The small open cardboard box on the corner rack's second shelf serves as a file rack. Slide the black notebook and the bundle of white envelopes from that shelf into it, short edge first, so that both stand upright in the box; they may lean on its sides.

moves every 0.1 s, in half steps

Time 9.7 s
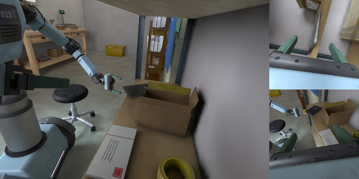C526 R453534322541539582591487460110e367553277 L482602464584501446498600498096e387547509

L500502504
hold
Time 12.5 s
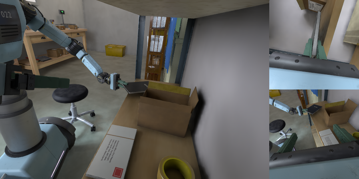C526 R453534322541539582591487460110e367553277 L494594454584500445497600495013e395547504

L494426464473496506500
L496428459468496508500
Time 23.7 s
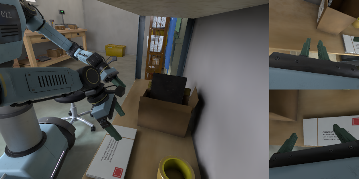C526 R494588346552585503495507400110e421522289 L490582415576557468467491406023e401552490

R524502457491516487500e512470500
R522500461493514488500e510476501
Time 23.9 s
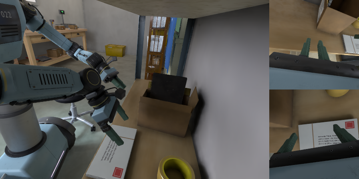C526 R497589341556583496488503401110e422519289 L490582415576557468467491406023e401552490

R521500463494512490500e507478501
R518498467494510490500e508480502
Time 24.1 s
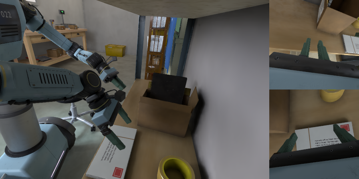C526 R499588337559580492484502401110e423516289 L490582415576557468467491406023e401552490

R513496474495508491500e504486500
R510496481497506495500e502490499
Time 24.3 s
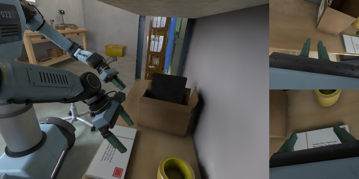C526 R501588334562578488481501402110e423515289 L490582415576557468467491406023e401552490

R507498487498504497500e503492501
R503500494
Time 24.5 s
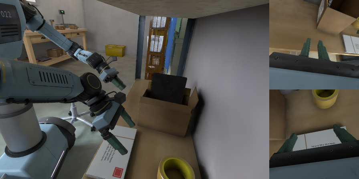C526 R502588332563577487479500402110e424514289 L490582415576557468467491406023e401552490

hold
hold
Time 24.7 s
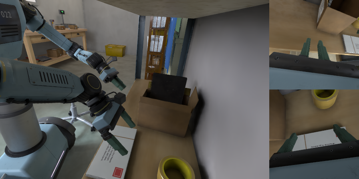C526 R502588332563577487479500402110e424514289 L490582415576557468467491406023e401552490

R508512498500500500486
R519526494
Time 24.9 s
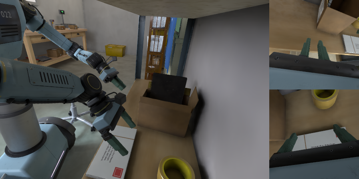C526 R503589332563576486479500402104e424514289 L490582415576557468467491406023e401552490

R528540493
R533548493
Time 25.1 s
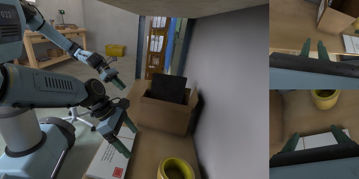C526 R506593331563577486479500402096e425517291 L490582415576557468467491406023e401552490

R523548496
R508542498
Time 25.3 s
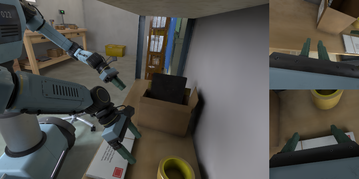C526 R509598330563577487479500402096e426520295 L491582415576557468467491406023e401552490

R494528501
R484512504500502500500
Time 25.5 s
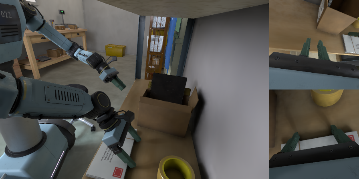C526 R508602330563577486479500402096e426522296 L490582415576557468467491406023e401552490

R478504501500510500500
R474504498500516500500
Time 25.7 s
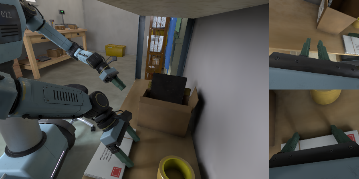C526 R506602330563576485476500403096e425522295 L490582415576557468467491406023e401552490

R473504497500518500500e501500502
R472504495499520503500
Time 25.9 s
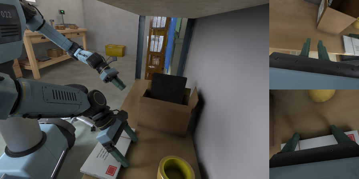C526 R504602330562576480469501405096e425523295 L490582415576557468467491406023e401552490

R472504495499520503500
R471502498501520502500
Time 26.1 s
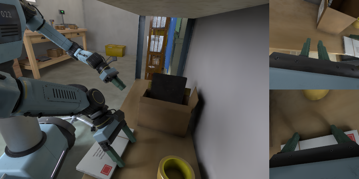C526 R501602330560576476463500407096e425523295 L491582415576557468467491406023e401552490

R474502498501518502500
R480502497500516500500
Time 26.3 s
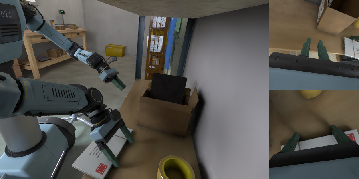C526 R498602329558576472456500410096e425523296 L490582415576557468467491406023e401552490

hold
hold
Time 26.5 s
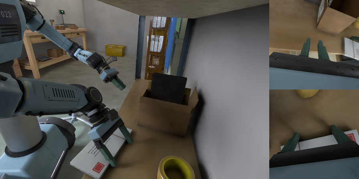C526 R497602329557576470453500412096e425524296 L490582415576557468467491406023e401552490

R497502499
hold
R497500499
R499486498
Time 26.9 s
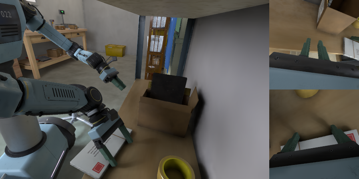C526 R497602329557576469453500412096e425524296 L490582415576557468467491406023e401552490

R502470499
R500456509505498502500 L500500500
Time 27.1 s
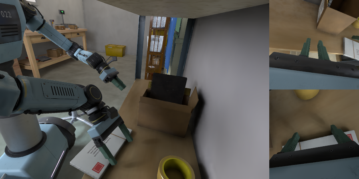C526 R497599329557576470453500412096e425522295 L490582415576557468467491406023e401552490

R490456524509496504500
R477468545516494507500
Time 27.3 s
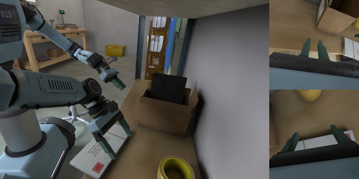C526 R496594332556578473454502411096e425520293 L491582415576557468467491406023e401552490

R464482568525490511500
R458488581529486511500e498490492
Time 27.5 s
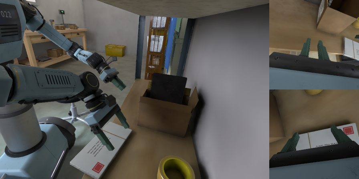C526 R492592339554582482457509410096e424519292 L491582415576557468467491406023e401552490

R453488585530486513500
R453486585530486513500
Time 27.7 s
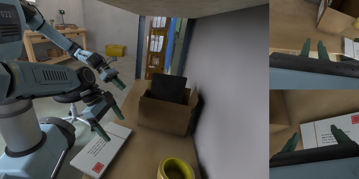C526 R487591348551586495462517409096e424518291 L491582415576557468467491406023e401552490

R453488585530486513500
R452488586533486514500
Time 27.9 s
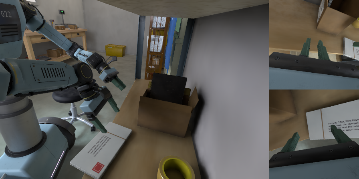C526 R482589358547588508466526410096e424519291 L491582415576557468467491406023e401552490

R451490584533486514500e500504500
R450496578532486512500e498508501
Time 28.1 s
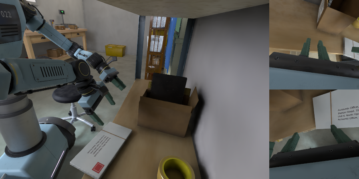C526 R477588367541589521469536412096e424520291 L490582415576557468467491406023e401552490

R449502574534488511500e493518499
R450510567534492511500e488526500
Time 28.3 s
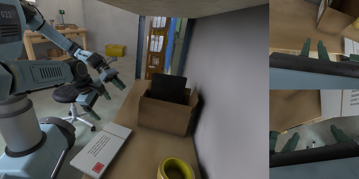C526 R471588376536587534471545416096e423521291 L490582415576557468467491406023e401552490

R450516562535494510500e483536498
R449524556536494507500e479538496
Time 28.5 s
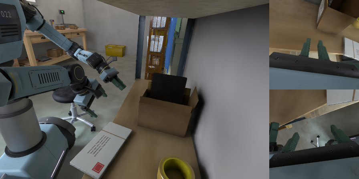C526 R466590383532583546471555422096e421525291 L491582415576557468467491406023e401552490

R450536546534496508500e472546495
R451548536536500507500e465552494
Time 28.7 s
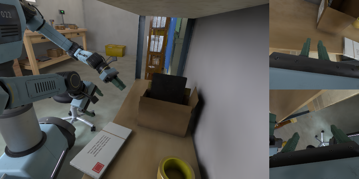C526 R460594388529577557471564429096e419530291 L490582415576557468467491406023e401552490

R453556526536502507500e457556492
R455562514535506506500e447560491
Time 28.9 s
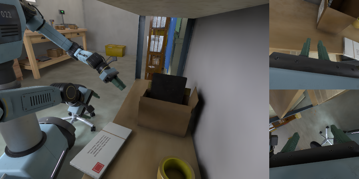C526 R455600391527569567468572438096e414536290 L491582415576557468467491406023e401552490

R461564499536510503500
R465560483534512499500
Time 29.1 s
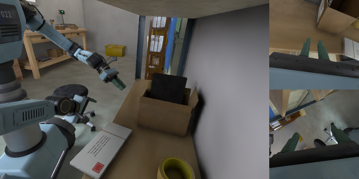C526 R451607391529560575465579450096e407543289 L491582415576557468467491406023e401552490

R474548466529516495500
R484532450526520490500
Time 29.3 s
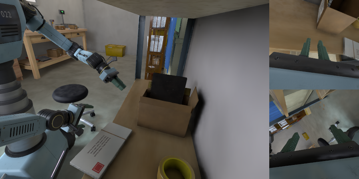C526 R448613388534551579464585461096e399549287 L491582415576557468467491406023e401552490

R490520437523522487500
R498510426517524486500e419518474
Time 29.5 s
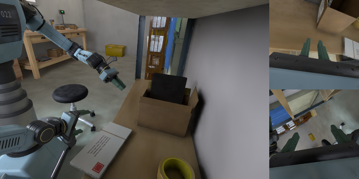C526 R446615381543542580466590472096e389552284 L490582415576557468467491406023e401552490

R504500420514524483500e426508474
R508492416511526483500e432502476
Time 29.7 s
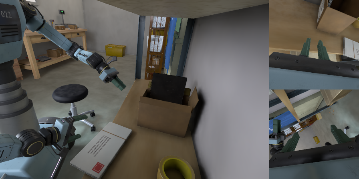C526 R446615372553535578469593480096e381553281 L490582415576557468467491406023e401552490

R510486415509526484500e437496478
R513482415507526484500
